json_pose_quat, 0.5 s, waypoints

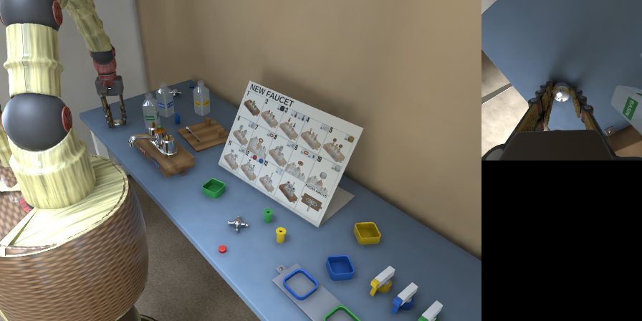R 391 529 24, 0 0 -100, 84 -54 0, 36. Base. Camera -101 -818 809, 52 62 -59, 77 -64 0
{"arm": {"position": [0.391, 0.529, 0.024], "rotation": [0.001, -0.877, -0.480, 0.001], "gripper": 0.036}, "base": [0.000, 0.000, 0.000]}

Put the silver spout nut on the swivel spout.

{"arm": {"position": [0.395, 0.498, 0.075], "rotation": [0.001, -0.850, -0.527, 0.002], "gripper": 0.026}}
